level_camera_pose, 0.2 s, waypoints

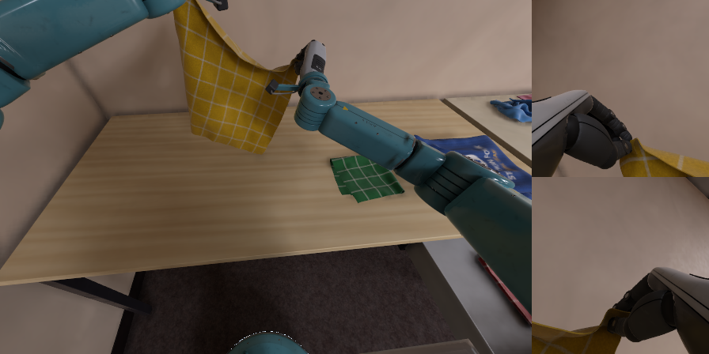R 88 205 591, -22 41 89, 46 -75 46, 0, tips 14 42 124, 22 50 125, 4 47 125. L -172 49 573, -16 57 81, 10 82 -56, 0, tips 15 -44 122, 20 -56 125, 5 -52 124. Base. Head -6 49. Camera 1330, 0 75 66, 100 0 0
R522551398478541589546425546000t500500500i500500500m500500500 L457512393484557581510582444000t500500500i500500500m500500500 B500500500 E500500

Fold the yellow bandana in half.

R524541409485552584515417554000t505527487i497480490m501492496 L448525402488557581507582443000t504480491i499516493m500505497
